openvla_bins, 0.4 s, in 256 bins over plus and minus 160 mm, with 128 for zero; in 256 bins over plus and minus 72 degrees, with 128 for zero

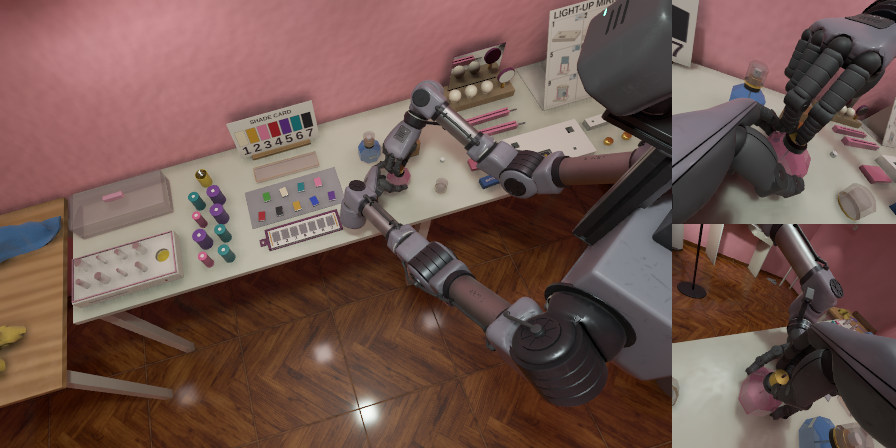R 188 -167 1241, 2 50 87, -67 65 -36, 18, tips 14 31 124, 22 64 125, 5 63 125, -11 40 64, -27 38 58. L 190 -144 1288, 87 -9 48, 33 84 -44, 61, tips 15 -8 124, 24 -85 125, 5 -84 125, -12 -42 56, -28 -39 51. Base. Camera 1148, -9 -43 -90

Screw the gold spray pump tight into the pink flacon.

127 129 128 133 155 184 6 127 124 129 128 129 129 128 129 129 128 128 127 128 128 127 128 128 128 128 128 128 122 128 128 128 128 128 128 128 128 128 128 128 128 128 128 128 128 128 128
